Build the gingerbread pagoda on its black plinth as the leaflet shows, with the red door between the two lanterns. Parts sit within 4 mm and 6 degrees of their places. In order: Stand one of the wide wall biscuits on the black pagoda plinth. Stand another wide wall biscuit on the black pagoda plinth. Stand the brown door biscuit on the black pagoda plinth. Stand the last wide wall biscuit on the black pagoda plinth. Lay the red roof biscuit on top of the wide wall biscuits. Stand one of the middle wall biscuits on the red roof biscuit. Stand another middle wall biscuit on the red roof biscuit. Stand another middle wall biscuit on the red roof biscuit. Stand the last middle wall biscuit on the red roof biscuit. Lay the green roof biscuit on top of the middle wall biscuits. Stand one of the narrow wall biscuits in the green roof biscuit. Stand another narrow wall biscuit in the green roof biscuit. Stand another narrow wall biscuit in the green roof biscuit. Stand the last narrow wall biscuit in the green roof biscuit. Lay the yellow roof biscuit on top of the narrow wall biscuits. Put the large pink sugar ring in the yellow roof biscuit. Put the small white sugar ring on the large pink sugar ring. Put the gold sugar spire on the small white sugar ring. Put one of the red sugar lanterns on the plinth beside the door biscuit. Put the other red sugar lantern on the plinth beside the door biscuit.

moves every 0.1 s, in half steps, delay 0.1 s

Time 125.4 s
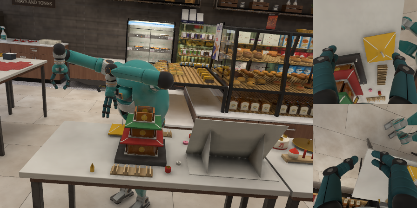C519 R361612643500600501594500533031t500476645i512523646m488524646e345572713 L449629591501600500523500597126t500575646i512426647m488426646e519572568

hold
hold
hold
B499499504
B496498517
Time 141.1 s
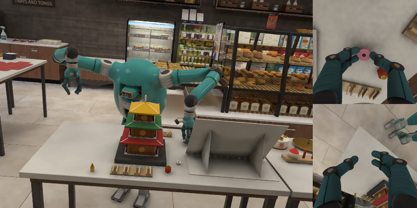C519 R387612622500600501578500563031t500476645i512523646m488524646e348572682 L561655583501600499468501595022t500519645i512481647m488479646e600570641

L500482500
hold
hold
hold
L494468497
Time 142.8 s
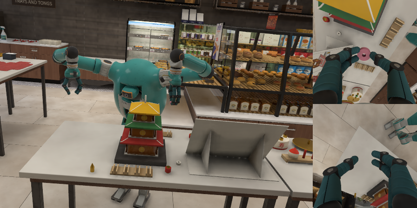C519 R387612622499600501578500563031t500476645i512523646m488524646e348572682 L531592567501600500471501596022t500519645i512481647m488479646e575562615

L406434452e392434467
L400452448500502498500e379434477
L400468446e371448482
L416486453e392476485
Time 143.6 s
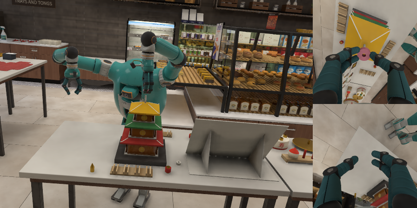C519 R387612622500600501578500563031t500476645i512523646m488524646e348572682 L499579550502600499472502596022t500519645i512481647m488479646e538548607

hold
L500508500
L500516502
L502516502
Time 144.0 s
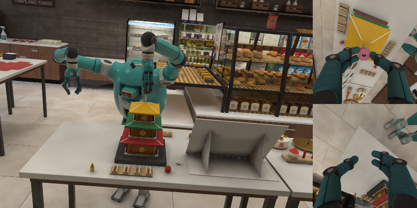C519 R387612622500600501578500563031t500476645i512523646m488524646e348572682 L499580550502600498472502596022t500519645i512481647m488479646e539549607

L500510500
L500508500
L500508500
L500510500
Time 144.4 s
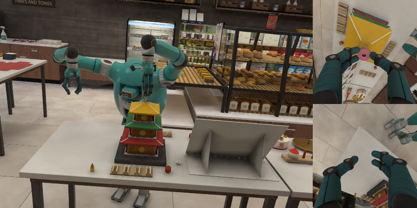C519 R387612622500600501578500563031t500476645i512523646m488524646e348572682 L500582550502600498472502596022t500519645i512481647m488479646e541550607

L500512500
L500508500
hold
hold
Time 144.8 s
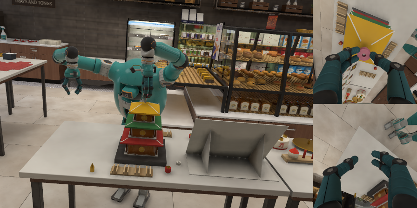C519 R387612622500600501578500563031t500476645i512523646m488524646e348572682 L500584550502600498472502596022t500519645i512481647m488479646e542550607

L500514500
L500528500
L500532500
L500530500
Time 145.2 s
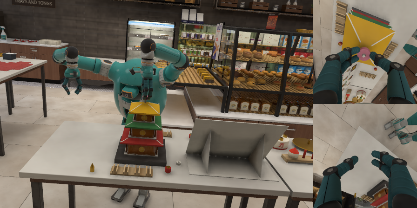C519 R387612622500600501578500563031t500476645i512523646m488524646e348572682 L499588550502600498472502596022t500519645i512481647m488479646e544552606

L500522500
L500510500t500494498i500505498m500506498
Lt500498500i500502500m500502500
Lt500501500i500499500m500499500
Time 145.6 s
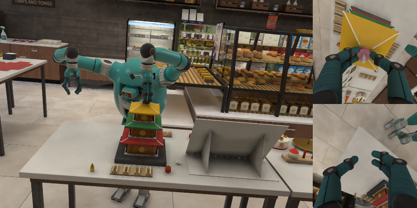C519 R387612622500600501578500563031t500476645i512523646m488524646e348572682 L499592550502600498472502596023t500520645i512481647m488479646e545553606

Lt500502500i500498500m500497500
Lt500503500i500496500m500496500
Lt500504500i500495500m500496500
Lt500507500i500493500m500494500
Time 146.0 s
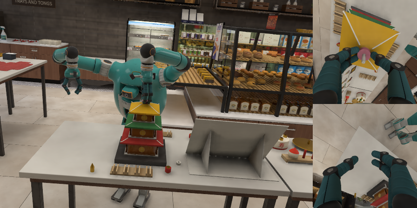C519 R387612622500600501578500563031t500476645i512523646m488524646e348572682 L499592550502600498472502596028t500522645i512478647m488476647e545553606

Lm500497500
hold
hold
hold
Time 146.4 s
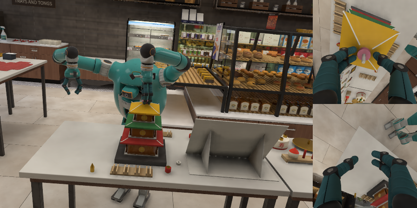C519 R387612622500600501578500563031t500476645i512523646m488524646e348572682 L499592550502600498472502596040t500529645i512472647m488472647e545553606

hold
L500498500
L500490500
L500480500
L500460500
L502442498t500496500i500504500m500504500
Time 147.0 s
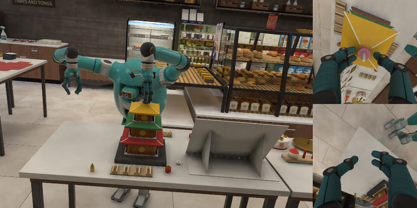C519 R387612622500600501578500563031t500476645i512523646m488524646e348572682 L499589550502600498472502596040t500529645i512472647m488472647e543552606

L515438492t500497499i500503499m500503499
L532448482t500497500i500503500m500503500
L563480465t500498500i500502500m500502500
L587518452t500495499i500504499m500504499
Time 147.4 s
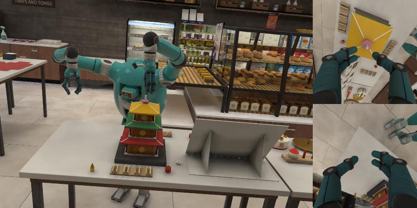C519 R387612622500600501578500563031t500476645i512523646m488524646e348572682 L504577547502600498472502596034t500526645i512475646m488475646e538549607

L593556450t500499500i500501500m500501500
L582582455t500501500
L568598462498496498500e553540490
L559606468498490498500e552542496
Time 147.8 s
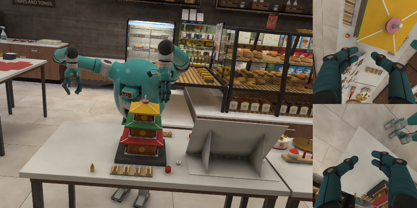C519 R387612622500600501578500563031t500476645i512523646m488524646e348572682 L524591537502600499472502596031t500524645i512476646m488477646e548557605

L553612472498480498500e544540495
L550616475498472498500e538546494
L546616477498464498500e529548493
L544618479498460496500
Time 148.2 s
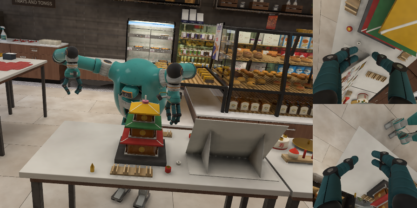C519 R387612622500600501578500563031t500476645i512523646m488524646e348572682 L535615532505600498456504590032t500525645i512476646m488477646e556567603

L542616481498460496500
L540616484500462496500
L531598487500466496500
L521576492498472496500
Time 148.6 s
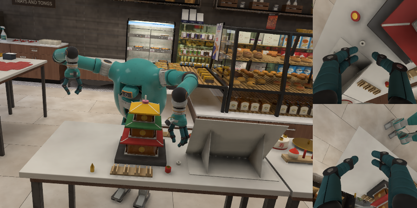C519 R387612622500600501578500563031t500476645i512523646m488524646e348572682 L545640528508600499432506573032t500525645i512476646m488477646e556578601

L510542497498484498500
hold
hold
hold
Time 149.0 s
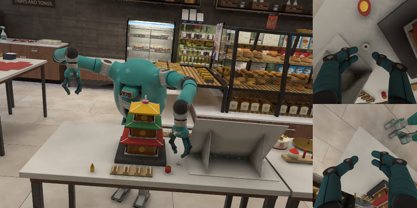C519 R387612622500600501578500563031t500476645i512523646m488524646e348572682 L547648527510600499425508566032t500525645i512476646m488477646e556581600

hold
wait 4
L500528500
L500554500t500497500i500504500m500504500
L500556500t500496500i500505500
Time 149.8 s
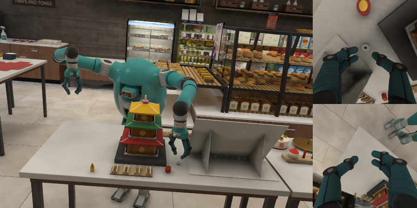C519 R387612622500600501578500563031t500476645i512523646m488524646e348572682 L547654527510600499425508566031t500525645i512477646m488477646e556584600

L498538498m500505500
L498522500t500496500i500505500m500505500
L500514500t500496500i500505500m500504500
L502508500t500496500i500505500m500505500
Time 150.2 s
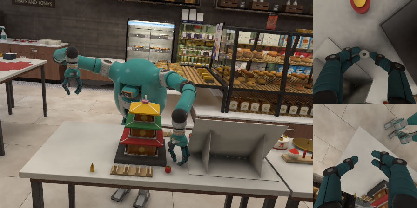C519 R387612622500600501578500563031t500476645i512523646m488524646e348572682 L546659527510600499425508566022t500521645i512482646m488482646e555587599

Lt500496500i500505500m500505500
Lt500501500i500505500m500500501
Lt500498499i500502499m500501499
Lt500494498i500503498m500504498
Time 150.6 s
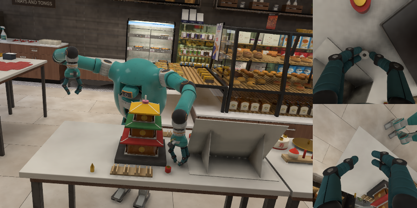C519 R387612622500600501578500563031t500476645i512523646m488524646e348572682 L547660527510600499425508566017t500519645i512486647m488484647e555587599

L500500500t500492498i500503498m500505498
L500492500t500494499m500504499
L500482500
L500468500m500505498
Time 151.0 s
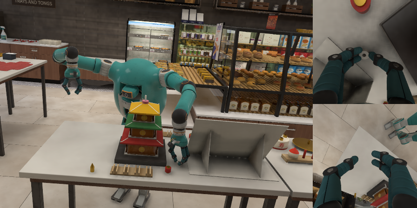C519 R387612622500600501578500563031t500476645i512523646m488524646e348572682 L547659527510600499425508566015t500517645i512486646m488484647e555587599

L500460500t500495498
L500472500
hold
L500500500
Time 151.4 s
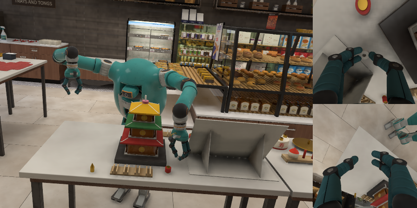C519 R387612622500600501578500563031t500476645i512523646m488524646e348572682 L547653527510600499425508566015t500517645i512486646m488484646e556584600

hold
L498494502
L493468511
L486436520e517452512
L479406530500500502500
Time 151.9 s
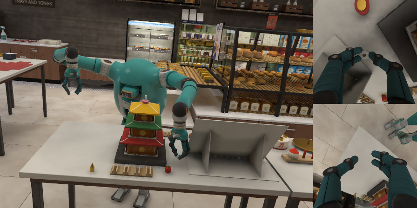C519 R387612622500600501578500563031t500476645i512523646m488524646e348572682 L546648529510600499425508566015t500517645i512486646m488484646e558578601

L474390541
L473382545500502502500
L471384545t500493497i500504499m500506498
L466386544502502502500m500507498
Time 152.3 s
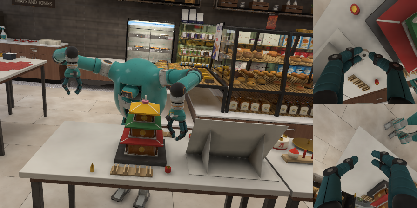C519 R387612622500600501578500563031t500476645i512523646m488524646e348572682 L540624537508600498425507566015t500517645i512486646m488484646e565566607

L463386544502504502500
L456388541
L450390538500502502500e473452507
L433396531e454452503
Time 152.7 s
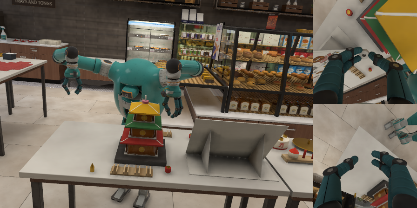C519 R387612622500600501578500563031t500476645i512523646m488524646e348572682 L532603545507600499427506568014t500517645i512486646m488485646e564559610

L420406525502502502500e435458495
L403426510
L393444499500502502500
L405472496
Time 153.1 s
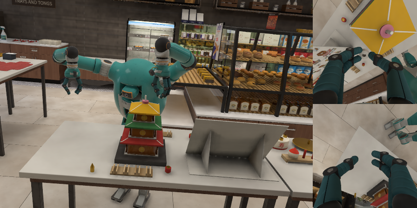C519 R387612622499600501578500563031t500476645i512523646m488524646e348572682 L512581550505600499427504569014t500517645i512486646m488485646e544549608

L429490498
L464500498
hold
hold
